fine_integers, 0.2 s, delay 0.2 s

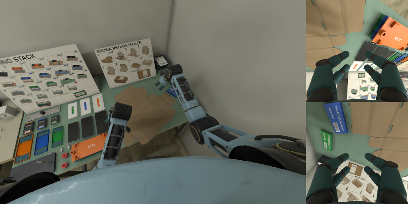R 609 -129 991, 43 13 -89, -60 78 -18, 35, tips 19 -26 131, 19 25 131, -19 25 131, -19 -26 131. L 372 180 989, 23 38 -89, -60 78 17, 34, tips 19 25 131, 19 -25 131, -19 -25 131, -19 26 131. Base. Head -7 59. Camera 115 -4 1579, 51 -6 -86, -12 -99 0
60895,-12857,99130,-9140,25097,-321,3500,1858,-2575,13094,1857,2545,13123,-1857,2546,13123,-1857,-2551,13123,37181,17966,98899,-8440,26257,4233,3448,1857,2535,13130,1857,-2533,13104,-1857,-2534,13103,-1857,2560,13101,0,0,0,-1191,10297

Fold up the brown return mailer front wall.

61333,-13281,98794,-9135,25141,-273,3498,1858,-2545,13019,1857,2577,13147,-1857,2577,13147,-1857,-2577,13147,37635,17570,98816,-8431,26287,4283,3446,1857,2575,13157,1857,-2553,13108,-1857,-2553,13108,-1857,2572,13105,45,-18,-3,-1195,10293
